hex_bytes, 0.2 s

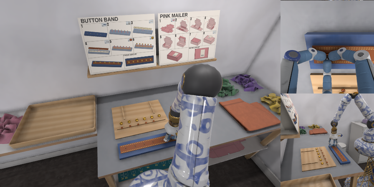R 183 741 432, 0 100 -1, -96 0 27, 7, tips 0 -12 133, 10 6 133, -10 6 133. Base. Head -15 41. Camera 768, 0 66 75, 100 0 0

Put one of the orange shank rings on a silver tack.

800800800800800800FFF8007E38178288118207D9817820800800800800800
